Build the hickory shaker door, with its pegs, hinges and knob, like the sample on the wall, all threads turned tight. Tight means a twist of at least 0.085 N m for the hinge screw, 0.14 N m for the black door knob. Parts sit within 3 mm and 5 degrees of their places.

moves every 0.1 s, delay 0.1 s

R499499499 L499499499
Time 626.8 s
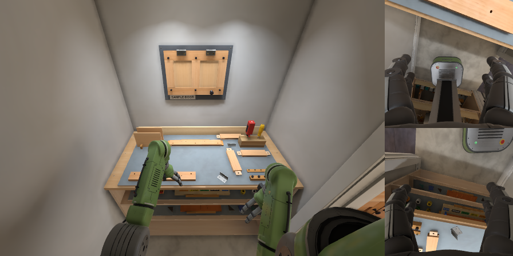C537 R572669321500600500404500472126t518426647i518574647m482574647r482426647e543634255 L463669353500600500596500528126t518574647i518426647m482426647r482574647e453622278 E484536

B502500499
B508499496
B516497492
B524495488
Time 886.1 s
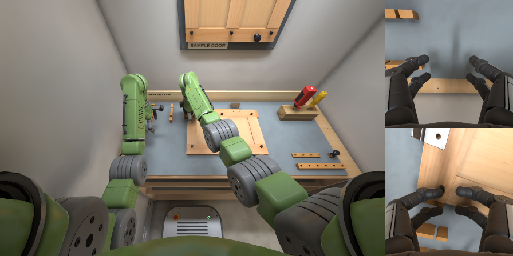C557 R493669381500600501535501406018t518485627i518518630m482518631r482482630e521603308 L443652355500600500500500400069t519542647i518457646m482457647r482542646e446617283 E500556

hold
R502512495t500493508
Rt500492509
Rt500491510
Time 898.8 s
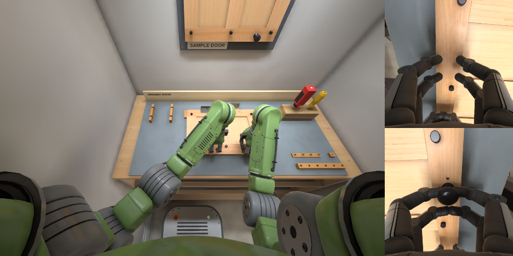C557 R564664327500600500500500400009t518486631i518512631m482506630r482494629e549624255 L522660328500600500495500600022t518519647i518481647m482481647r482520646e473612270 E500556

Rt500505498i500489493 L500499499500501500500
hold
hold
R505501500
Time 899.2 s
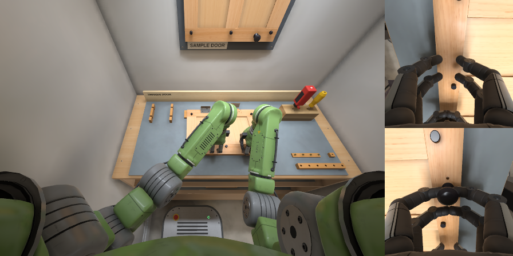C557 R564664327500600500500500400009t518486631i518512631m482506630r482494629e549624255 L524660328500600500500500600022t518519647i518481647m482481647r482520646e474611271 E500556

R510503500
R508504499e501499502
R503505499e500499500
R500505499e500501500
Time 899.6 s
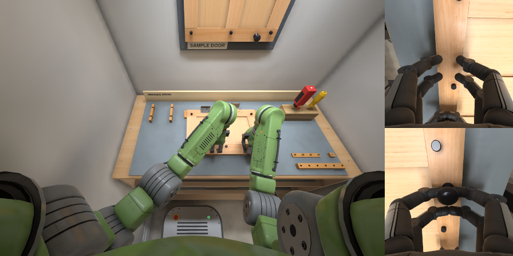C557 R567665328500600500500500400009t518486631i518512631m482506630r482494629e550625256 L524660328500600500500500600022t518519647i518481647m482481647r482520646e474612271 E500556

R499505499e500503500
Re500502501
hold
R499499499
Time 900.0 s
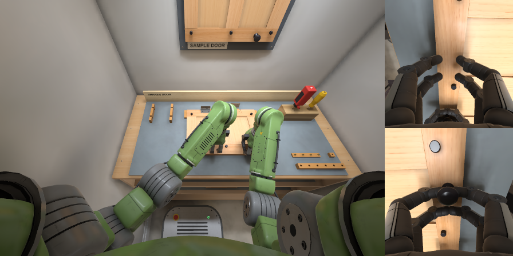C557 R567667328500600500500500400009t518486631i518512631m482506630r482494629e550625255 L524660328500600500500500600022t518519647i518481647m482481647r482520646e474611271 E500556

hold
hold
Rt500504498i500492495m500495497r500505497
Rt500501499i500497498m500498499r500502499
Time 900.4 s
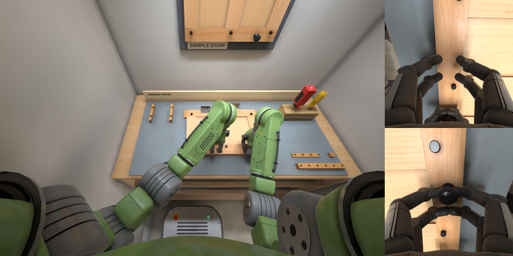C557 R567667327500600500500500400009t518486631i518511630m482506630r482494629e549625255 L524660328500600500500500600022t519519647i518481647m482481647r482520646e474611271 E500556

Rt500499500i500501500m500501500r500499500
Rt500499500
Rt500498500i500502500m500502500r500498500
Rt500497500i500503500m500502500r500498500
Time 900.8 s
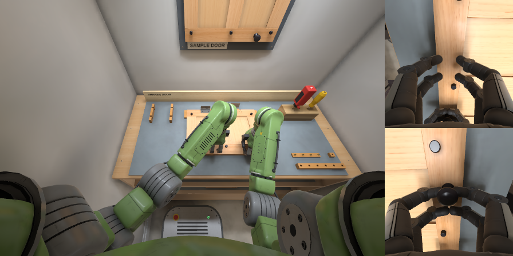C557 R567667328500600500500500400012t518485631i518513631m482507630r482493630e549625255 L524660328500600500500500600022t518519647i518481647m482481647r482520646e474611271 E500556

Rt500495500i500506500m500507500r500493500
Rt500491500i500511500m500514501r500486501
Rt500490499i500513500m500516501r500483501
Rt500494499i500508500
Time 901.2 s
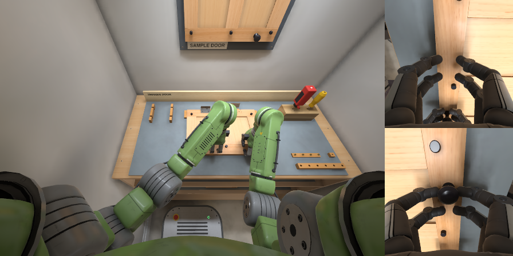C557 R567667328500600500500500400027t518477632i518521631m482517630r482484630e549625255 L524660328500600500500500600022t518519647i518481647m482481647r482520646e474611271 E500556

Rm500507500
hold
hold
hold
R499498499
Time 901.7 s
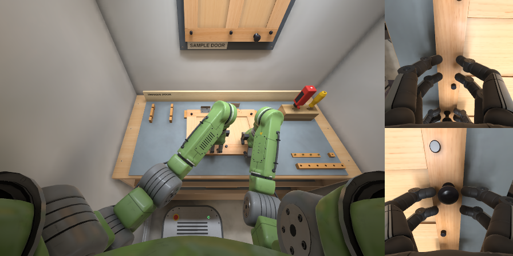C557 R567667328500600500500500400037t518473631i518526631m482526631r482474631e549625255 L524660328500600500500500600022t518519647i518481647m482481647r482520646e474611271 E500556

R499488499
R499478499500499500500t500504500i500497500m500497500r500503500
R500478499500496500500t500506500i500495500m500495500r500505500
R501484499500492500500i500495500m500495500r500505500
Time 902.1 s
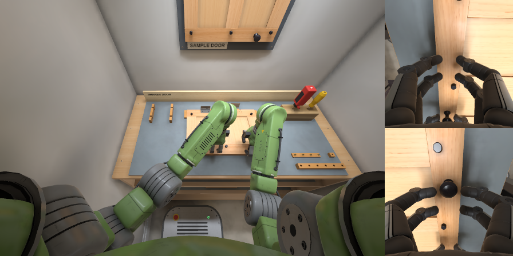C557 R567663327500600500501500400036t518474631i518526631m482526631r482474631e550623256 L524660328500600500500500600022t519519647i518481647m482481647r482520646e474611271 E500556

R502490500500487500500t500503500i500496500m500496500r500504500
R502495499500484500500t500498499i500498499m500498499r500502499
R502498499500482500500t500500499i500495498m500495498r500505498
R502498499500481499500t500501500i500499500m500499500r500501500
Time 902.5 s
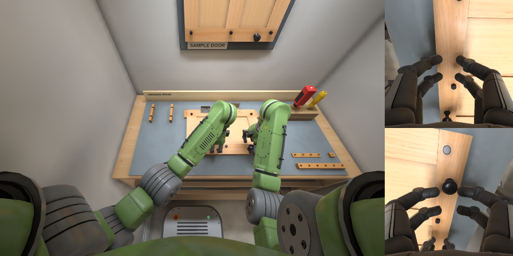C557 R568658328500600500522500402027t518478630i518521630m482521630r482479630e550618256 L524660328500600500500500600022t519519647i518481647m482481647r482520646e474611271 E500556

R502498499500481499500t500501500i500497499m500497499r500503499
R502498499500481500500t500501501i500501501m500501501r500499501
R502498499500481500500
R502499499500482500500m500502501r500498501
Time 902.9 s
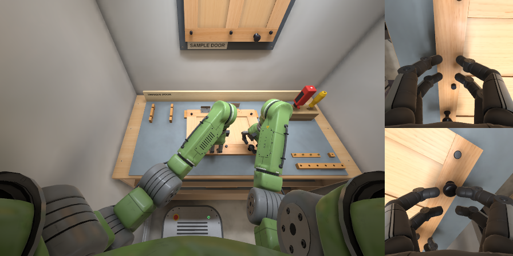C557 R569658328500600500549500413023t518479630i518519630m482519630r482481630e550616256 L524660328500600500500500600022t518519647i518481647m482481647r482520646e474611271 E500556

R502499499500482500500t500501500
R502498499500482500500
R502499499501483500500e501502501 Le500499500
R501500499501486500500
